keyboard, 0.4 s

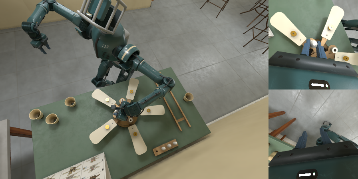R -606 829 700, 0 100 0, 26 0 96, 44. L -32 815 217, -48 87 15, 29 0 96, 22. Base. Camera 1024, 10 90 43, 99 -11 0

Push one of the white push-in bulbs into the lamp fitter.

L> a1 f24 x22
